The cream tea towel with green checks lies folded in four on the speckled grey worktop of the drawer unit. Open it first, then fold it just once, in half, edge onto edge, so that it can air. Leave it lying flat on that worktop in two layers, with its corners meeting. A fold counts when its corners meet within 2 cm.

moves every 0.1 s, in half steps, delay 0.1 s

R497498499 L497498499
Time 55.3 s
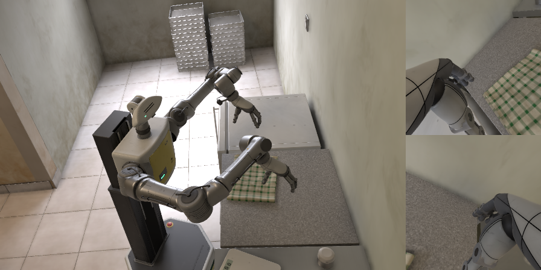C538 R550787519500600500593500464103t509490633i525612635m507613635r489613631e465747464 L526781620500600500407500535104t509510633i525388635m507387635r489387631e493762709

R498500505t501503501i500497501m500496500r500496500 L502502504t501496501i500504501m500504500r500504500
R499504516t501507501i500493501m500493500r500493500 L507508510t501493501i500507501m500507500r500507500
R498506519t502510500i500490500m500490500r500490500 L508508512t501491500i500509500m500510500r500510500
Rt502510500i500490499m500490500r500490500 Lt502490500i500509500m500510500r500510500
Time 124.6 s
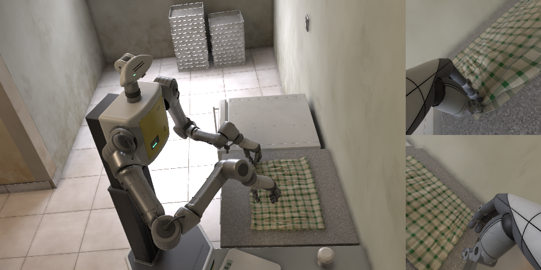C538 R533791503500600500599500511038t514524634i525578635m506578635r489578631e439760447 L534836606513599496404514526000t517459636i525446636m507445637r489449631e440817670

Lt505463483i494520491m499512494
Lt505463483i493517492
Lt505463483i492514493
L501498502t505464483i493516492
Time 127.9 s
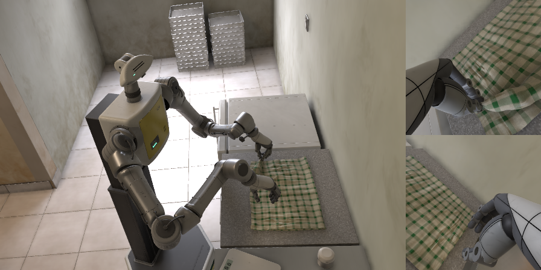C538 R533791503500600500599500511038t514524634i525578635m506578635r489578631e439760447 L545825602490599503404490526000t517457635i526447635m509445637r489449631e469812661

L542514485t505465483
L533522489t505465483
L517528494t505465483
L505526497t505465483
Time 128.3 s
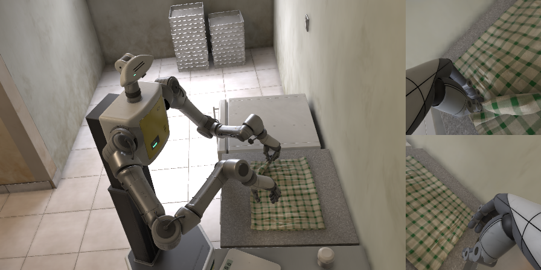C538 R533791503500600500599500511038t514524634i525578635m506578635r489578631e439760447 L554828598489599503404489526000t517457635i526447635m509445637r489449631e475810657

L500516500t505465483
Lt505465483
Lt505465483
Lt505465483
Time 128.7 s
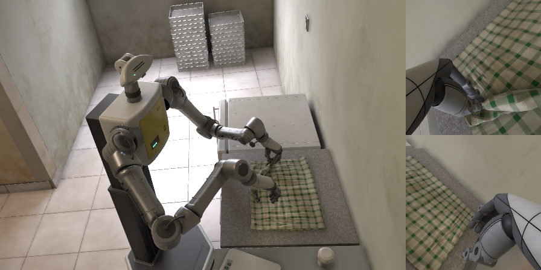C538 R533791503500600500599500511038t514524634i525578635m506578635r489578631e439760447 L555832598490599503404489526000t517457635i526447635m509445637r489449631e474811657

L500498500t505465483
L510500498500500504500t505465483
L522502494502500508500t505465483
L525506493502500510500t505465483
L525508493502500508500t505465483
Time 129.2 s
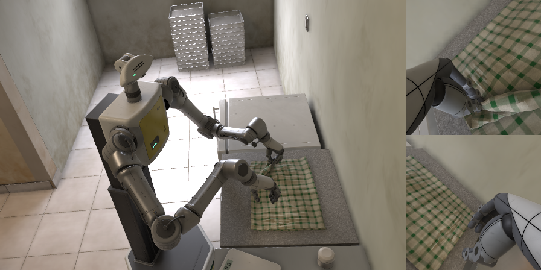C538 R533791503500600500599500511038t514524634i525578635m506578635r489578631e439760447 L557832597487599504404486526000t517457635i526447635m509445637r489449631e477810656

L522508494t505465483
L516508497t505465483
L507504497t505465483
Lt505465483m496513493
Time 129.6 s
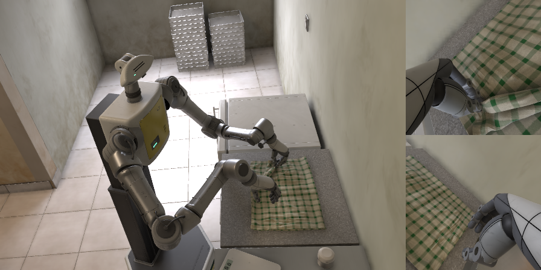C538 R533791503500600500599500511038t514524634i525578635m506578635r489578631e439760447 L562834596483598504405482526000t517457635i526447635m509445637r489449631e481808653

Lt505465483
Lt504465483
Lt504465483i493519491
Lt504465484m502510495
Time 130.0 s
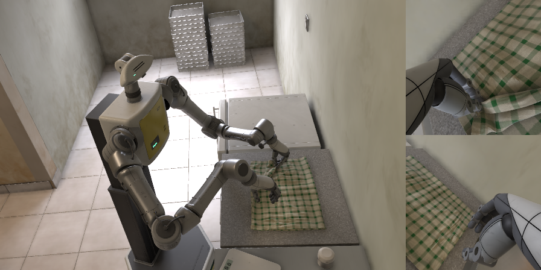C538 R533791503500600500599500511038t514524634i525578635m506578635r489578631e438760447 L562835596483598504405483526000t517456635i527447636m503448635r489449631e481808653

Lt504465484
Lt504465484
Lt504466483
Lt504466483
L496496502t504466483
L491484504t504466483
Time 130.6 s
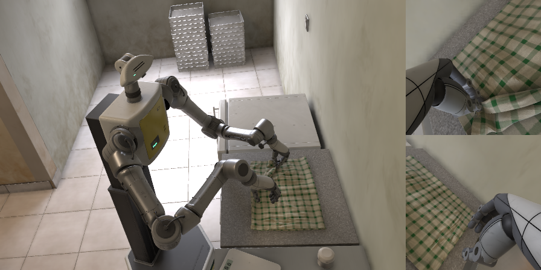C538 R533791503500600500599500511038t514524634i525578635m506578635r489578631e439760447 L562835596483598504405483526000t517456635i527446636m505448636r489449631e481808653

L483470506t504466483
L470460507501500502500t504466483
L457456511502500504500t504466483
L442464518503500505500t504466483
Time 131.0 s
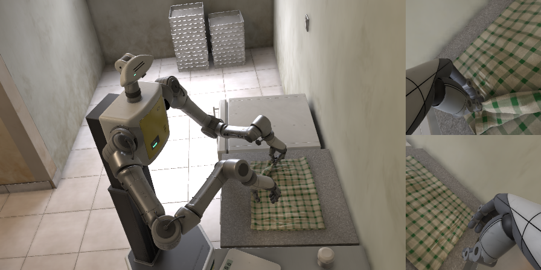C538 R533791503500600500599500511038t514524634i525578635m506578635r489578631e439760447 L558828597483598505405482526000t517456635i527446636m505448636r489449631e481808654

L436476523503500505500t504466483
L433494527502500508500t504466483
L433506527502500510500t504466483
L439516526503500512500t504466483
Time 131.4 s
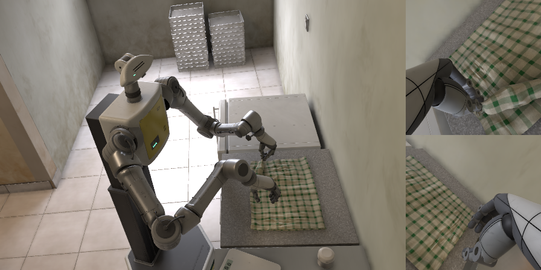C538 R533791503500600500599500511038t514524634i525578635m506578635r489578631e439760447 L544825602479598506406478526000t517456635i527446636m505448636r489449631e475810658

L450520521503500512500t504466484
L464520517t504466484
L475516512503500505500t504466484
L485508507t504466484
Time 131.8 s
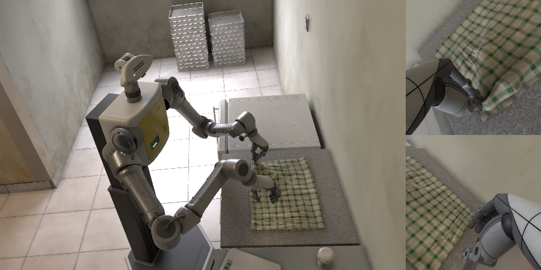C538 R533791503500600500599500511038t514524634i525578635m506578635r489578631e439760447 L535829606473596507407472525000t517456635i527446636m505448636r489449631e467813661

Lt504466484
Lt504466484
Lt504466484
L498500501t504466484
L494506501499500498500t504466484
L492514502497500495500t504466484
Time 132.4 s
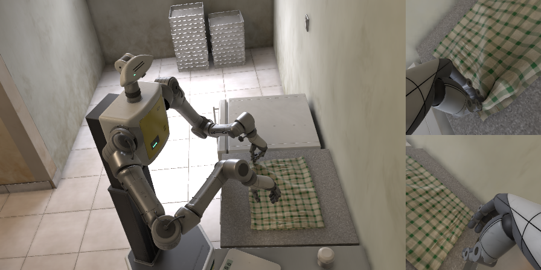C538 R533791503500600500599500511038t514524634i525578635m506578635r489578631e439760447 L534830606472596508408471525000t517456635i527446636m505448636r489449631e466813662

L493518503497500488500t504466484e475504518
L493516503495500485500t504466483
L491514504494500478500t504466483
L492510502492500473500t504466484
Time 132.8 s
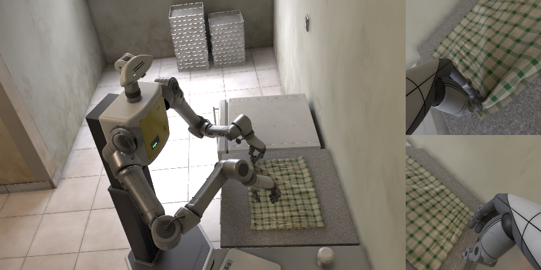C538 R533791503500600500599500511038t514524634i525578635m506578635r489578631e439760447 L533833607479598506406478526000t517456635i527446636m505448636r489449631e461814665

L492508502492500473500t504466484
L494508501492500473500t504466483
L495508503494500477500t504466483
L495508503495500480500t504466483
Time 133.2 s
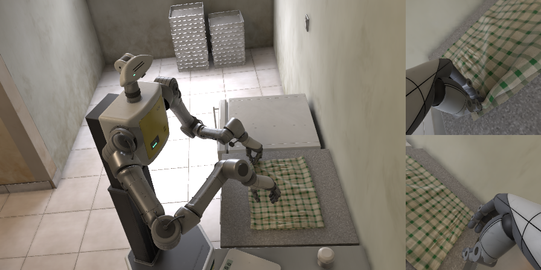C538 R533791503500600500599500511038t514524634i525578635m506578635r489578631e439760447 L533835607498600501404498526000t517456635i527446636m505448636r489449631e449816669

L496508500495500485500t504465483
L496508502498500490500t504465483
Lt504465484
L498506501499500498500t504465484
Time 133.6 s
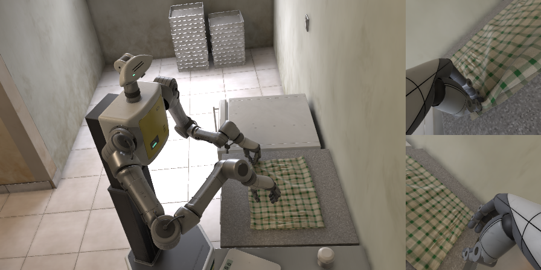C538 R532791503500600500599500511038t514524634i525578635m506578635r489578631e439760447 L532836607509600498404510526000t517456635i527447636m505448636r489449631e442816671

Lt504465483
Lt504466483
L500506500502500504500t504466483
L503498501504500514500t504466483
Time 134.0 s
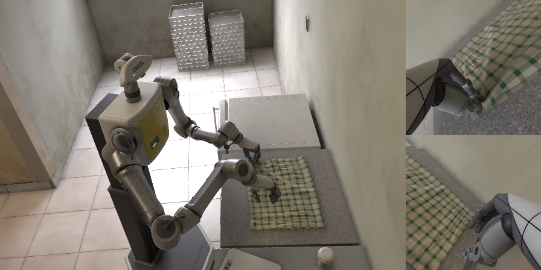C538 R533791503500600500599500511038t514524634i525578635m506578635r489578631e439760447 L532836607510599497404511526000t517456635i527447636m505448636r489449631e441816671

L503490501506500523500t504465484
L503484503508500532500t504465484
L503480503510500535500t504466483
L503482501511500537500t504466483
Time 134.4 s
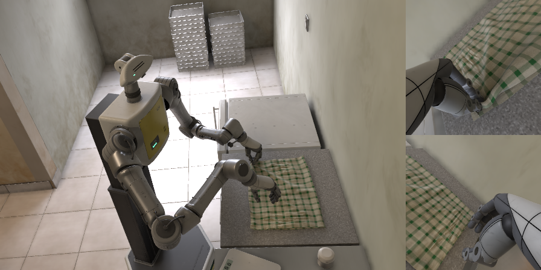C538 R533791503500600500599500511038t514524634i525578635m506578635r489578631e439760447 L533835607495600501404495527000t517456635i527446636m505448636r489449631e451815669

L501486502509500533500t504466483
L501494502506500523500t504466484
L501500502504500514500t504466484
L504506500t504466484
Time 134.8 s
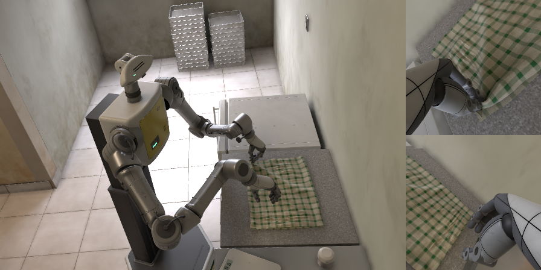C538 R533791503500600500599500511038t514524634i525578635m506578635r489578631e439760447 L532832607473596507407472525000t517456635i527446636m505448636r489449631e463813664

L507506501501500502500t504466484
L511506499t504466484
L513506499t504466484
L513504499499500498500t504466484
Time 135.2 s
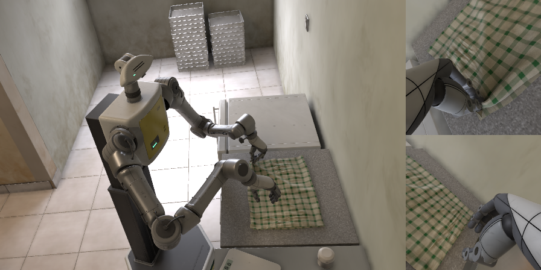C538 R533791503500600500599500511038t514524634i525578635m506578635r489578631e439760447 L534834607470595508408469525000t517456635i527446636m505448636r489449631e465813663

L511504499499500494500t504466484
L507504501498500492500t504466484
L503502501498500492500t504466484
Lt504466484
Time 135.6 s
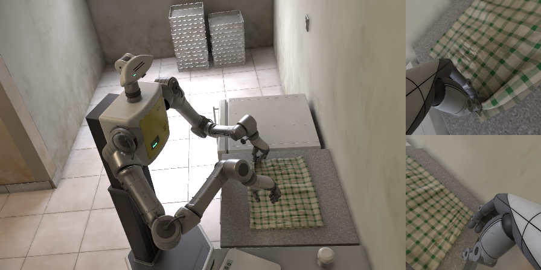C538 R533791503500600500599500511038t514524634i525578635m506578635r489578631e439760447 L537835607473596508408472525000t517456635i527446636m505448636r489449631e466813663

Lt504466484
Lt504466484
Lt504466484
Lt504466484
Lt504466484
L498500501496500491500t504466484
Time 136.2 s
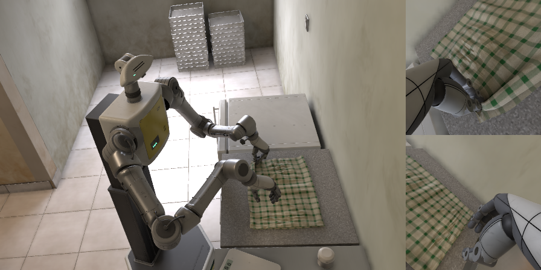C538 R533791503500600500599500511038t514524634i525578635m506578635r489578631e439760447 L537835607475596507407474525000t517456635i527446636m505448636r489449631e465813663

L496502502494500478500t504466484
L493504503494500472500t504466484
L493502503491500471500t504466484
L495504503491500471500t504466483
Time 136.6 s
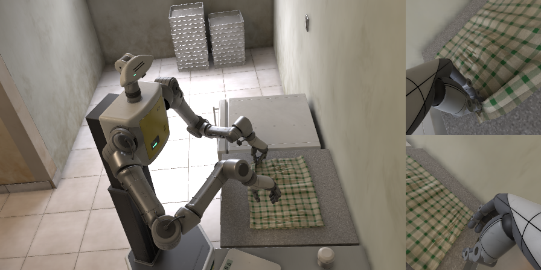C538 R533791503500600500599500511038t514524634i525578635m506578635r489578631e439760447 L537836607487599504404486526000t517456635i527446636m505448636r489449631e458814666

L495506503492500473500t504466483
L494506501494500478500t504466483
Lt504466484
Lt504466484
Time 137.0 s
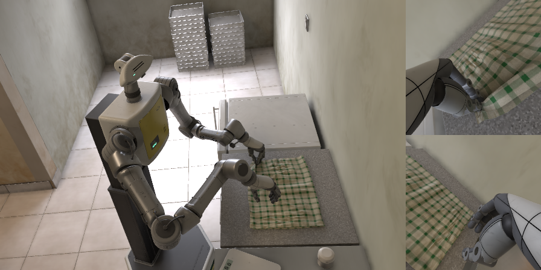C538 R532791503500600500599500511038t514524634i525578635m506578635r489578631e439760447 L537836607506600499404506526000t517456635i527446636m505448636r489449631e447816669

Lt504466484
Lt504466484
Lt503472487i495514494m501505496r500496501
Lt499496496i499495500m502489500r500484502
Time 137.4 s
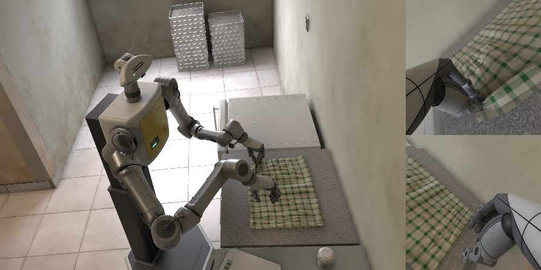C538 R533791503500600500599500511038t514524634i525578635m506578635r489578631e439760447 L537836607507600498404507526000t517456635i527446636m505448636r489449631e446816669

Lt496520500i498474501m502469503r500474501
Lt496523500i498471500m501469500r500475500
Lt495532500i499475499m500475499r500485499
Lt496528498i499489498m500487497r500490499
